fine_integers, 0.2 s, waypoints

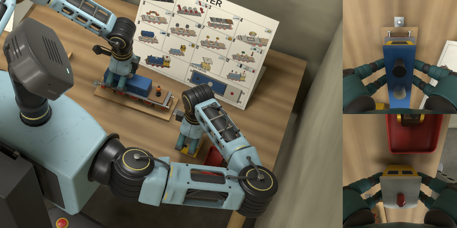R 382 -238 39, 0 0 -100, -99 -16 0, 52, tips 19 -33 116, 19 35 117, -19 34 117, -19 -34 117. L 436 35 64, 0 0 -100, 99 16 0, 41, tips 19 27 112, 19 -30 116, -19 -29 116, -19 28 114. Base. Camera -388 -540 1459, 48 24 -84, 52 -85 6
38158,-23789,3894,-23941,20330,-79,5154,1937,-3305,11624,1857,3469,11737,-1857,3399,11688,-1857,-3396,11688,43626,3514,6373,20314,23911,-11,4125,1857,2735,11244,1857,-3010,11552,-1857,-2922,11550,-1857,2836,11437,0,0,0

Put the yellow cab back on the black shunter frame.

38150,-23786,3922,-23941,20329,-81,3571,1837,-2105,11924,1857,1069,11437,-1857,999,11288,-1857,-996,11388,43578,3507,6310,20309,23913,7,7324,1858,5135,13244,1857,-4610,13152,-1857,-4622,13150,-1857,4736,13237,23,5,-4
